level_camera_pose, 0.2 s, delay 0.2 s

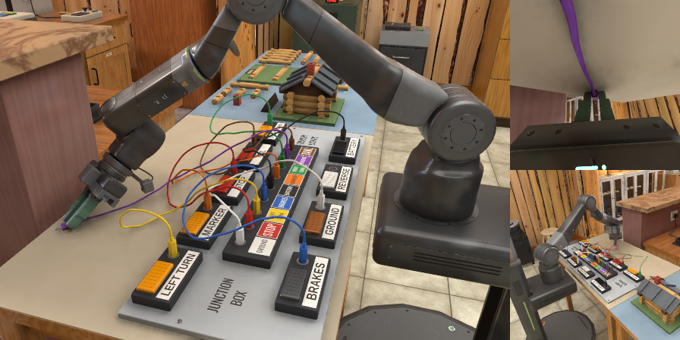R -371 517 766, -61 64 -46, 60 0 -80, 13. Base. Camera 532, 0 46 89, 100 0 0
R407629441439564454560500420013 B500500500

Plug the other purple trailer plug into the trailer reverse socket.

R408626442439564454560500420000
